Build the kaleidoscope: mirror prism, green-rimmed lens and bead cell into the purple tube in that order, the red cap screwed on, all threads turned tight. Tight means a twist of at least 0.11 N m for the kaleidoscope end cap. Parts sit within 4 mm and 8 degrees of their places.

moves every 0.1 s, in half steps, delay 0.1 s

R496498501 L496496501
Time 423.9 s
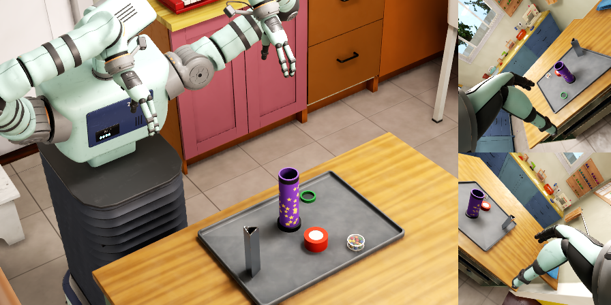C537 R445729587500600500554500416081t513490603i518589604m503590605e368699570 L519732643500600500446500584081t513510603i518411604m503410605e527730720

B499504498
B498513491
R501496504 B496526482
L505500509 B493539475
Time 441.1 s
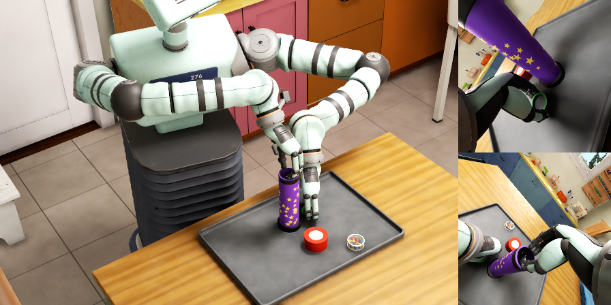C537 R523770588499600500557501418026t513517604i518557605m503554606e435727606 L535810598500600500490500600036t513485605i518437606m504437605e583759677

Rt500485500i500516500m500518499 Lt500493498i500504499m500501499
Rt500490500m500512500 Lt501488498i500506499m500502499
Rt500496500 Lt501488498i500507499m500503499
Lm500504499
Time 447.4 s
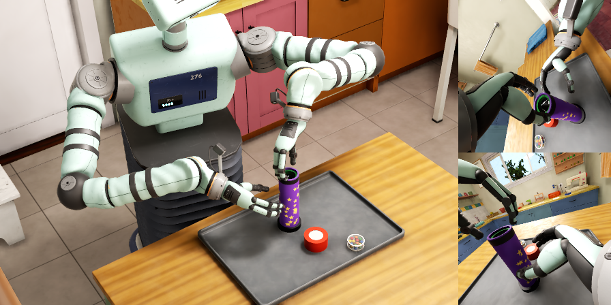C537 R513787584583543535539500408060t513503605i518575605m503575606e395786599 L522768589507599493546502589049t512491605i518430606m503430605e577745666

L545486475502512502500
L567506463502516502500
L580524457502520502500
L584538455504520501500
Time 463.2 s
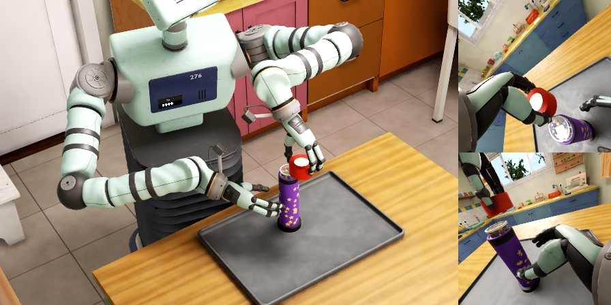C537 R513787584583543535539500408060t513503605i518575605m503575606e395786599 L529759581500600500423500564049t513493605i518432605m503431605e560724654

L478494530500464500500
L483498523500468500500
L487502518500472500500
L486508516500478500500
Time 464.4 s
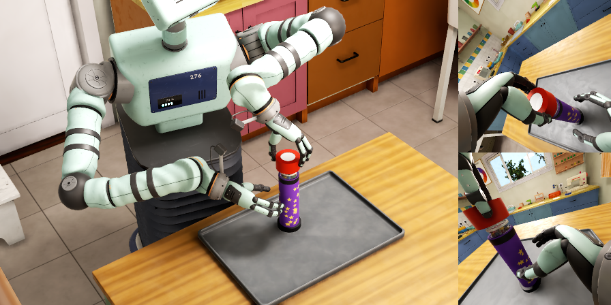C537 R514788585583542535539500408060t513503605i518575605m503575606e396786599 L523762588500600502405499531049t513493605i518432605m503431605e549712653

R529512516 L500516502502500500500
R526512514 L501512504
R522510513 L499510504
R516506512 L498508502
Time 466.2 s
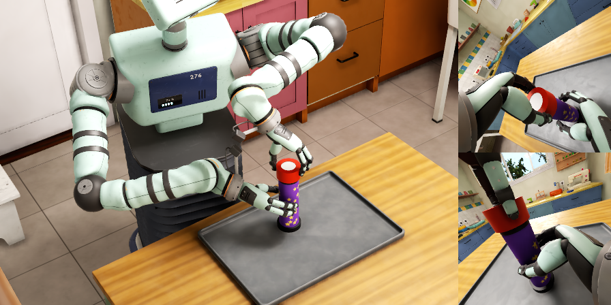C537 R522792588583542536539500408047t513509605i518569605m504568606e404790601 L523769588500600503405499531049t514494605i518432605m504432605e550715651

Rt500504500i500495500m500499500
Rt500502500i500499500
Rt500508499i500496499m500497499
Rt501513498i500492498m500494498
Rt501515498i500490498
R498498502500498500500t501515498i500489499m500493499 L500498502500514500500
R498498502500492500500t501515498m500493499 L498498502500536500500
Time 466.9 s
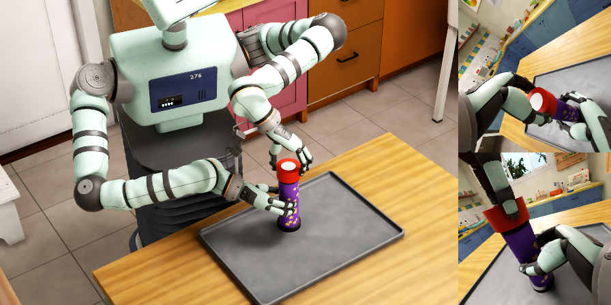C537 R522792588583542536539500408041t513512604i518565605m503566605e404790601 L523769588500600503405499531049t514494605i518432605m504432605e550715651

R500498502500488500500 L498500502500562502500t500484498
R502498502500484500500 L498500502500588502500
R502496502500482500500 L498500502500602502500
R502498500500484500500 L498500502500606500500
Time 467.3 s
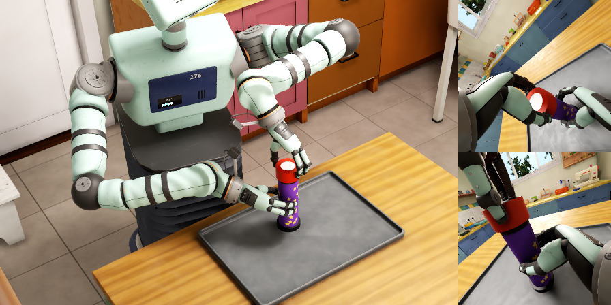C537 R522792589580542542547500411040t513512604i518565605m503565605e403787599 L523769588501600503428498569049t513494605i518432605m504432605e561723655

R502498502500484500500 L498498502498606500500
R500496502500482500500 L497498505498608502500
R502498500500482500500 L499500504500608502500
R502498500500484500500 L499498504500606502500
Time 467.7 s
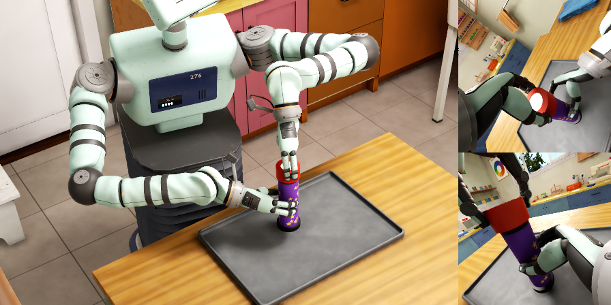C537 R522792588574542552557500418040t513512605i518565605m503565605e403780596 L522769589503600502499498600049t513494604i518432605m504432605e573738663

R500496500500484500500 L499498504500606502500
R500496500500484500500e514500500 L499498504500608500500
R500496500500484500500 L498498502500606500500
R498496500500482500500 L498498502500606500500
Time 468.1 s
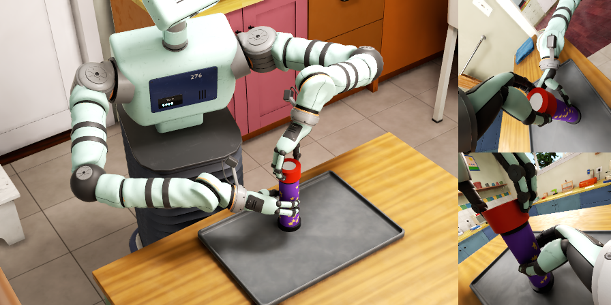C537 R522792588568542560566500425040t513511605i518564605m503564605e405778596 L522769589503600500564498577049t513493604i518432605m504432605e575748663

R498496500500484500500 L499498504500596500500
R498496502500486500500 L499498504500576500500
R496496503500490500500t500517497i499491498 L497498505500548500500
L497498505500520498500
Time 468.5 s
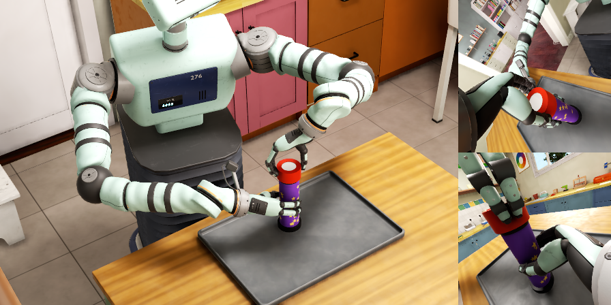C537 R523792588560542568575500434040t513511605i518564606m503564605e409780597 L523769589501600498600499507049t513493604i518432605m504432605e568751653

R498496502500498500500 L498496502500504498500
R498496502
L498498502
hold
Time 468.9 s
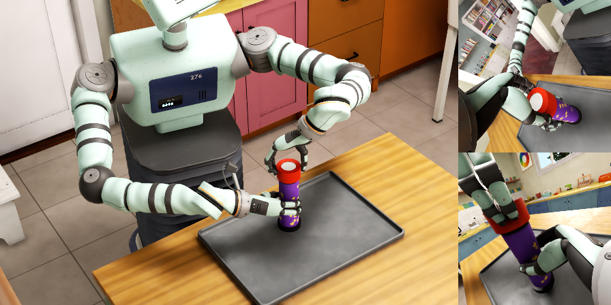C537 R523792588558542570577500436040t513512605i517564605m503565605e409780597 L522769589501600498600499498049t513494604i518432605m504432605e566751652

hold
hold
R496496501
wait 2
L498498502500496500500t500488499i500508499m500505499
L498498502500494500500t500496500i500503500m500502500
R496496503 Lt500501500i500499500m500499500
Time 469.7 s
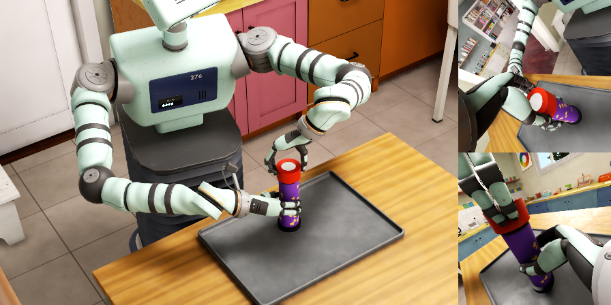C537 R522792588558542570577500436040t513512605i517564605m503565605e409780597 L522769589501600498600499499049t513493604i518432605m504431605e567751652

Lt501501500i500498500
L500498500t501502500i500498500m500498500
L500498500500496498500t501502500i500498500m500498500
R496498503500506500500 L500496502500474498500t500505500i500493500m500493500
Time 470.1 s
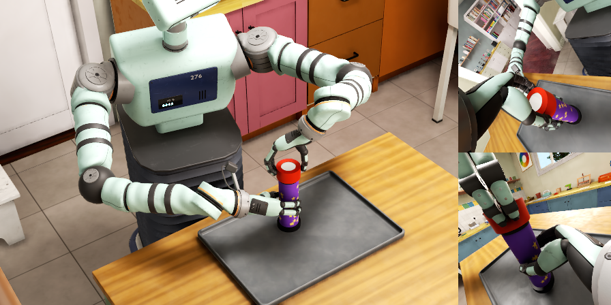C537 R522792588558542570577500436040t513512604i517565605m503565606e409780597 L523769589501600498600499501053t513495604i518430605m503430605e567751652

R496498503500512500500 L498496502500450500500t500505500i500490500m500490500
R497496505500514500500t500515498 L498498502500426500500i500493500m500492500
R497496505500516500500 L498498500500406500500m500497500
R497498505500516500500 L498496500500398500500i500501500
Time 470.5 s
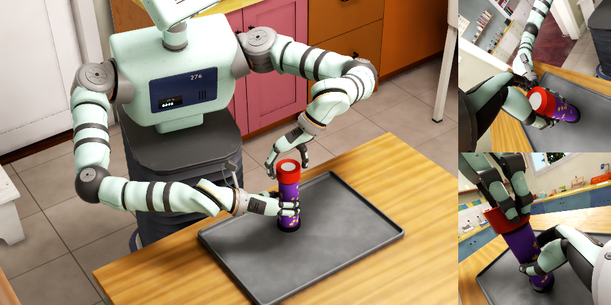C537 R522792588563542566572500431040t513512604i517565605m503565606e407779596 L523769589502600499593498536067t513500604i518420605m503420605e572751658

R495496505500516500500e489474492 L496494501498396500500m500501500
R497498505500518500500 L496496501498396500500
R497498505500518500500 L498496500500396500500
R495498507500516500500e494494499 L498496500500396500500
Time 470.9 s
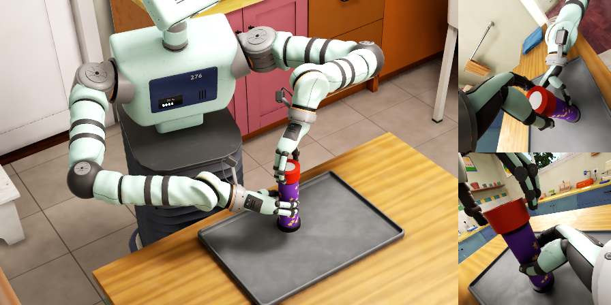C537 R522792588570542558564500423040t512512604i517565605m503565606e404773594 L523769589503600500550498587068t513501604i518421605m503420605e576743666

R495498505500516500500e496506501 L498496500498396500500t499499500
R497498507500516500500 L498496500498394500500
R499498506500516500500 L500496500500394500500
R499498504500518500500 L500496500500394500500
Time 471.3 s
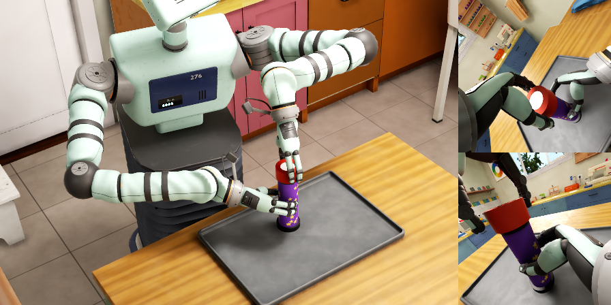C537 R522792588577542548553500415040t513512604i517565605m503565606e402775595 L523769589501600502464499593067t513501604i518421605m503421605e569731661

R498496502500518500500 L498496500500398498500
R498496502500516500500 L498494502502416498500
R499496504500512500500 L498494502502436498500
R499498504500508498500 L500496502500464500500
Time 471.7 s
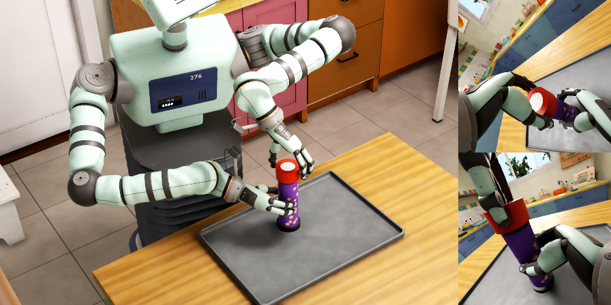C537 R522792588582542538542500409040t512512605i517565605m503565606e403783597 L523769589500600502411499546067t512500604i518421605m503421605e554717653

hold
hold
hold
hold
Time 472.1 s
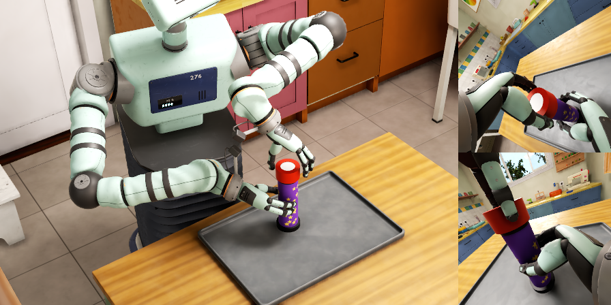C537 R522792588584541535538500408040t512512604i517565605m503565606e403785598 L523769589499600502405499531067t512500604i518421605m503421605e550714651

R500498502 L496498503
hold
hold
hold
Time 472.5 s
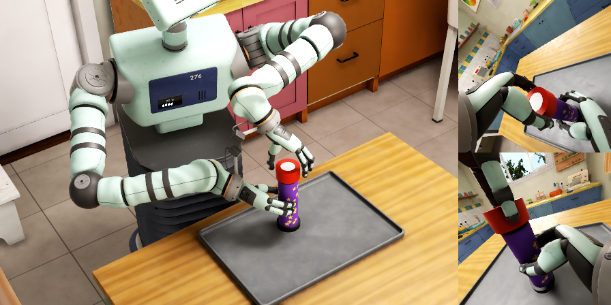C537 R522792588584541535538500408040t512512605i517565605m503565605e403785598 L523769589499600502405499531067t512500604i518421605m503421605e550714651

L500498502500502500500t500494500i500505500m500506500
L500498502500506500500i500510500m500511500
Lt500494500i500505500m500505500
Lt500494500i500504500m500505500
Lt500497500i500501500m500501500
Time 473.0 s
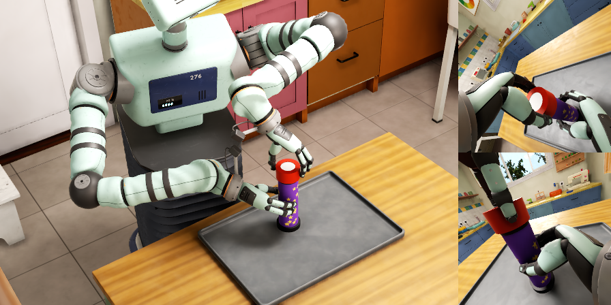C537 R522792588584541535539500408040t512512605i517565605m503565605e403785598 L523769589499600503406499534054t513495604i518428606m503428605e550715651

R500498502500498500500 L498496502500504500500t501492500i500504500m500502500
R500498502500494502500 L498496502500524500500t501487500i500508500m500504500
R500498502500490500500 L500498502500550500500t501485499i499509499m500505499
R503498504500486500500 L500498502500576500500t500484499i499511499m500507499e566562518
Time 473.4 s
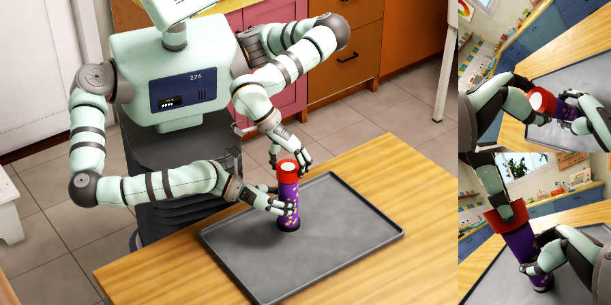C537 R522792588583542538541501409040t513512605i517565605m503565605e403783597 L523769589500600503411499546050t513492605i518429606m503429605e552716652

R502498502500484500500 L499498504500594500500
R502498502500482500500 L501498504500602502500
R502498502500482500500 L498498502500604502500t501484498i500510499
R501500504500482500500 L498498502498606500500
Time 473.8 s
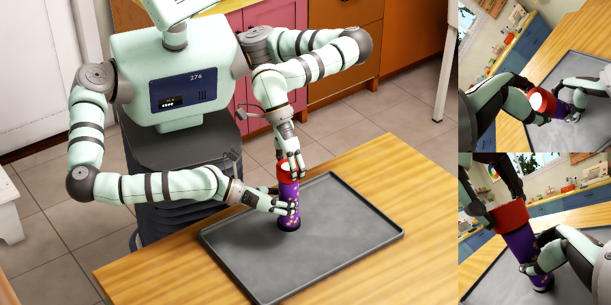C537 R522792589577542548552500415040t513512605i517564605m503565605e402777595 L523769589501600503462498592050t512492605i518430605m503430605e567730659

R498498500500484500500 L498498502498606500500
R500500498498484502500 L498498502500604502500
R500498498498484502500e516476498 L498498502500604502500
R500496500500484500500 L498498502500606502500t500486498i499509499m501505499
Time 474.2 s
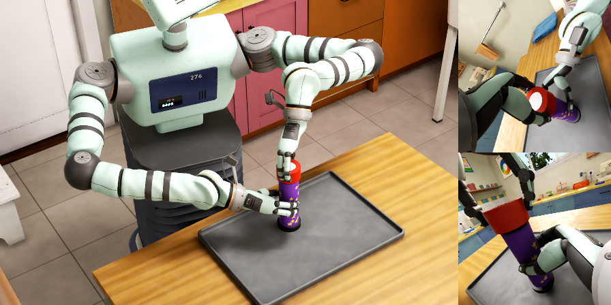C537 R522792588571542557562500422040t514511605i518564605m504564605e404766593 L523769589503600501539498592049t513492604i518430605m503430605e576742665

R498496502500484500500 L498498502500606502500t500487499
R498498500500482500500 L496498503500604502500t500488499i499509499
R498498502500482500500 L496498503500600500500
R498498502500484500500 L496496503500586500500i500508499
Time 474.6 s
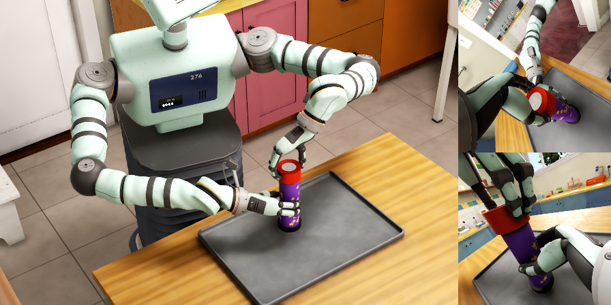C537 R523792588563542565572500430040t513511605i518564605m503564605e406772594 L523770589502600499593499537050t512492604i518430605m503430605e573750660

R496496503500486500500t499517497i500492499m500495499 L496496503500564500500
L498496502500534498500i500508500
L499496504500510498500
hold
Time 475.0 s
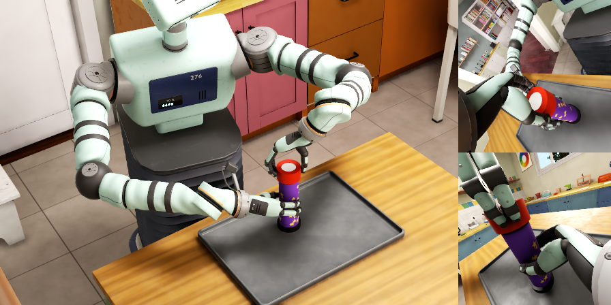C537 R522792588558542570577500436040t513512605i518565605m503565606e409775595 L523770589501600498600499498050t512492604i518430605m503430605e566750652

L498496502500500500500
R498498502 Lt501486499i499509499
Lt501485499i499510499
Lt501489499i499507499m500504499
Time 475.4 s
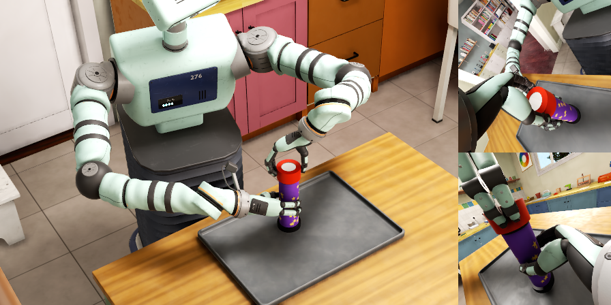C537 R522792588558542570577500436040t513512604i518565605m503565606e409775595 L523770589501600498600499498050t512492604i518430605m503430605e566750651

L499498504500496500500t500496500i500502500m500501500
L499498504500494500500t500501500i500499500m500499500
L498496502500496500500t500501500i500499500m500499500
Lt501502500i500498500m500498500
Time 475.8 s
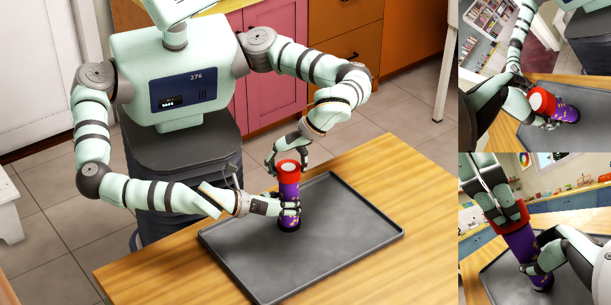C537 R522792588558542570577500436040t513512604i518565605m503565606e409775595 L523770589501600498600499500052t511494604i518429605m503429605e567751652

Lt501502500i500497500m500497500
L498498502500494500500t501506500i500494500m500494500
R499498504500506500500 L498498502500474500500t500506500i500494500m500494500
R499498504500510500500 L498496502500452500500t500505500
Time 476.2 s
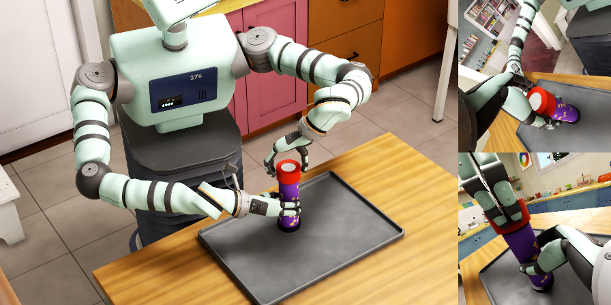C537 R522792588558542569576500435040t513512604i518565605m503565606e409775595 L523770589501600498600499505060t512497604i518424605m503424605e567751652

R497498505500514500500 L498496502500426500500
R496498503500516500500 L498496500500404498500
R499498504500518500500 L498498500500398500500
R499496508500518500500e498444490 L498498500498396500500
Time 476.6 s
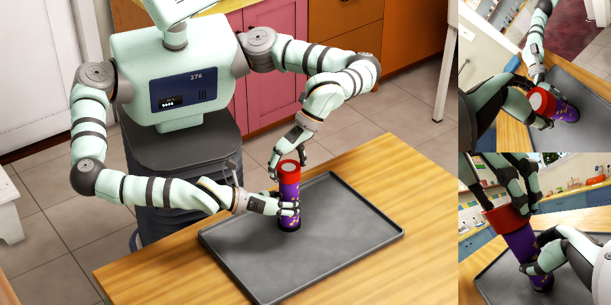C537 R522792588565542563569500428040t513512604i518565605m504565606e406772594 L523770589503600500579498561067t512501604i518421605m503421605e574749661

R507498517500516500500e521394491 L498496500498396500500
R500498510500514498500e540354500 L498496500500396500500
R493498507502514500500 L500496502500396500500t501499500
R492496501500518500500 L500496500498396500500
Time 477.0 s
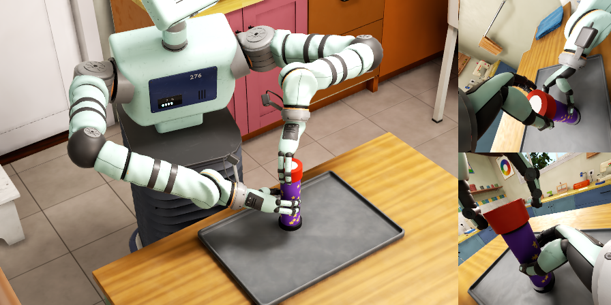C537 R523792589573541555560500420040t513512604i518565605m503565606e409749593 L523770589503600502512498599067t512501604i518421605m503421605e575740666

R494496499498520500500e542426524 L498496500498396500500
R494496501498518502500 L498496500500394500500
R496496503498518502500 L498496500502394498500
R496498503500518500500 L496496501502398498500
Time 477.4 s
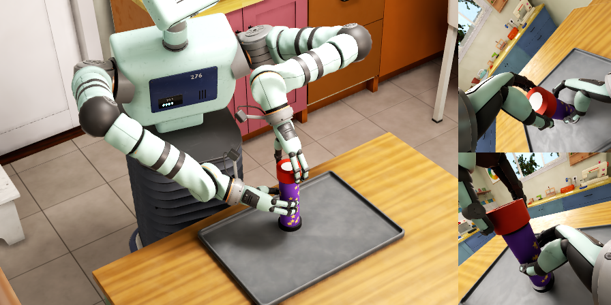C537 R522792589579541544549500413040t512512604i518565605m503565606e418732598 L523770589500600502438498579066t513500604i518421605m503421605e566727659

R497498505500514500500 L498494500500414498500
R497496505498512502500 L498494502500436498500
L499496504500464498500
R501498504500502500500
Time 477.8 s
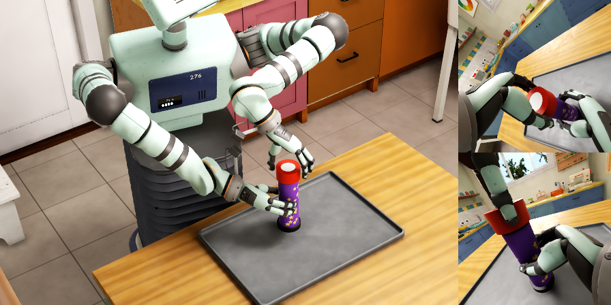C537 R522792588583542536539500408040t512512604i518565605m503565606e422726601 L523770589500600502406499533066t513500604i518421605m503421605e551715652

hold
hold
L498496500500504500500t500496500i499503500m500503500
L498496502500508500500t500494500i499505500m500505500
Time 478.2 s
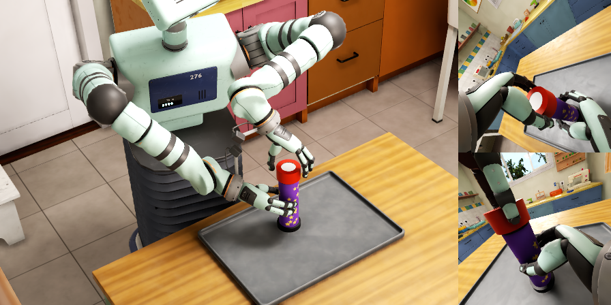C537 R522792588584542536539500408040t512512604i518565605m503565606e423726601 L523770589500600502405499531066t513500604i518421605m503421605e549714651

Lt500494500i500505500
L500498502t500494500i500505500m500505500
Lt500494500i500505500m500505500
L498498502500504500500t500499500i500501500m500502500
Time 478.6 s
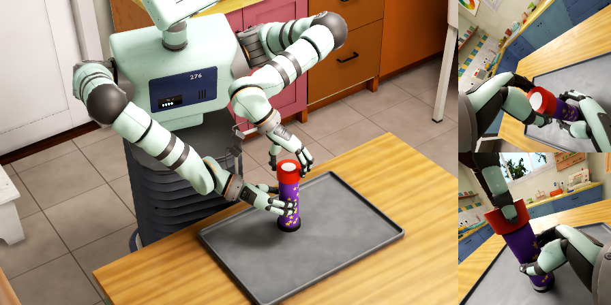C537 R522792588584542536539500408040t512512604i518565605m503565606e423726601 L523770589500600502406499534054t513494604i518428605m503427605e550715651

R500496502500496500500 L498496502500524500500t500495500i500502500e524528500
R500496502500490500500 L498498502500548500500t500489500i500506500m500501500
R502496502500486500500t501515497i499490498m501493498 L498498502500576502500t501484499i500510500m501504500
R500496502500484500500 L498498502500596502500
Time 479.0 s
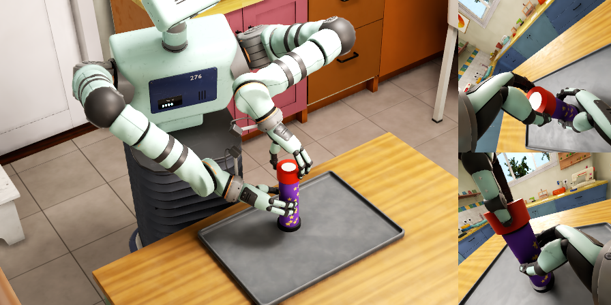C537 R522792588582542540543501410040t512512604i518565605m503565606e422727600 L523770589500600503418499557051t513492604i518429605m503428605e555719653

R500496502500482498500 L498498502500602500500t501484498i500511499m500506499
R502496502500482498500 L498498502500604500500
R501498504500480498500 L498498502500604502500
R498498500500484498500 L498498502500606502500
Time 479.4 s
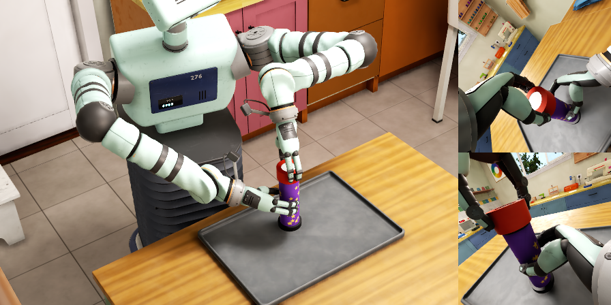C537 R523792589576541550555501417040t513512604i517565605m504565605e416734596 L523770589502600502481498598050t512492604i518429605m503430605e570733661

R499496492498488498500e491532493 L496498503500606502500
R499496496498486498500e521488507 L496498503498604502500
R499496504500482500500t501516498i500492499m500495499 L499498504500604502500
R497498507500480502500 L499500504500604500500
